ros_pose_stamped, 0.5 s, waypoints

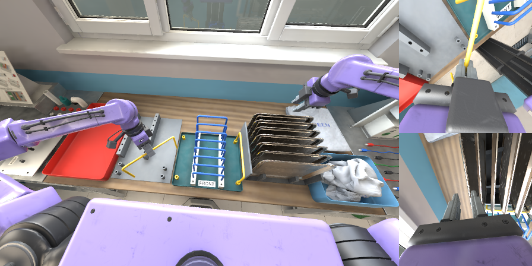R 550 -371 1117, 31 0 -95, -95 0 -31, 28. L 332 234 1006, -25 -23 -94, -68 -65 34, 8. Base. Head 5 58. Camera 119 6 1532, 53 5 -85, 9 -100 0
right_pose: {position: {x: 0.5498, y: -0.3706, z: 1.1167}, orientation: {x: -0.699, y: 0.698, z: -0.112, w: 0.108}}
right_gripper: {position: 0.0278}
left_pose: {position: {x: 0.3317, y: 0.2344, z: 1.0058}, orientation: {x: 0.905, y: -0.389, z: -0.071, w: 0.158}}
left_gripper: {position: 0.0077}
base: {forward: 0.0000, left: 0.0000, turn_left: 0.000}
head: {pan: 0.087, tilt: 1.012}

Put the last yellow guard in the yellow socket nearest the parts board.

right_pose: {position: {x: 0.5500, y: -0.3709, z: 1.1164}, orientation: {x: -0.699, y: 0.698, z: -0.111, w: 0.108}}
left_pose: {position: {x: 0.3859, y: 0.1566, z: 1.0131}, orientation: {x: 0.981, y: -0.085, z: -0.016, w: 0.175}}
left_gripper: {position: 0.0000}
